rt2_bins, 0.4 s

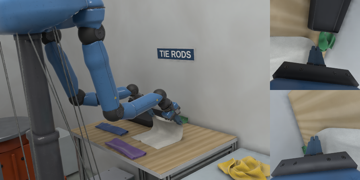R 596 -171 966, 59 0 -81, -81 0 -59, 2. L 598 68 967, 59 0 -81, 81 -1 59, 3. Base. Camera -588 -1380 1544, 58 78 -22, 79 -61 -9

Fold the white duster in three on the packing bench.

0 137 128 120 128 130 128 255 136 128 120 127 131 128 255 128 128 128
